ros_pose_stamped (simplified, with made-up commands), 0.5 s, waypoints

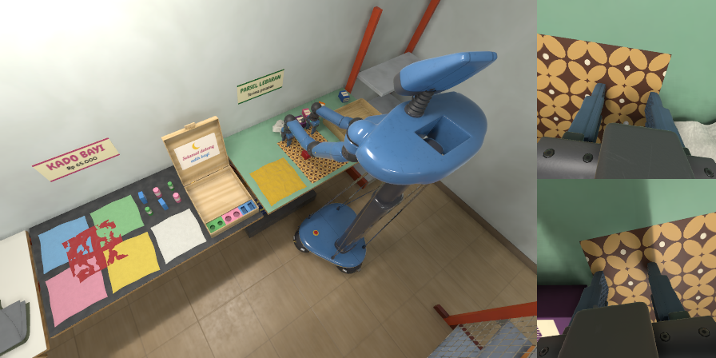R 636 -92 863, 0 0 -100, -100 0 0, 50. L 633 138 863, 0 0 -100, 100 -1 0, 50. Base. Camera -316 1004 2323, 43 -33 -84, -55 -84 5
right_pose: {position: {x: 0.6363, y: -0.0920, z: 0.8631}, orientation: {x: -0.706, y: 0.708, z: 0.001, w: 0.002}}
right_gripper: {position: 0.0496}
left_pose: {position: {x: 0.6331, y: 0.1376, z: 0.8631}, orientation: {x: 0.710, y: 0.705, z: 0.000, w: 0.000}}
left_gripper: {position: 0.0503}
base: {forward: 0.0000, left: 0.0000, turn_left: 0.000}

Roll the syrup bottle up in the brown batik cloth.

right_pose: {position: {x: 0.6308, y: -0.0922, z: 0.8592}, orientation: {x: -0.706, y: 0.708, z: 0.000, w: 0.002}}
right_gripper: {position: 0.0359}
left_pose: {position: {x: 0.6279, y: 0.1381, z: 0.8597}, orientation: {x: 0.710, y: 0.705, z: 0.000, w: 0.001}}
left_gripper: {position: 0.0337}
base: {forward: 0.0001, left: 0.0000, turn_left: 0.000}
